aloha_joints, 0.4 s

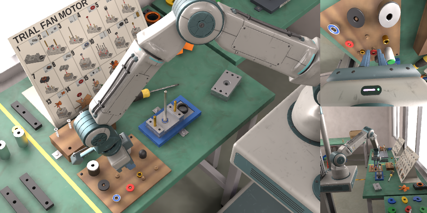R joints -39 58 25 86 -31 64 3, 367 404 36, -10 -35 -93, 96 -27 0, 20. Torso joints 556. Base. Camera -168 802 1117, 45 -43 -78, -69 -72 0
[-0.685, 1.016, 0.442, 1.500, -0.534, 1.125, 0.046, 0.19, 0.556, 0.000, 0.000, 0.000]

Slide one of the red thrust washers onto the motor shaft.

[-0.603, 0.834, 0.474, 1.616, -0.487, 1.186, -0.012, 0.00, 0.556, 0.000, 0.000, 0.000]
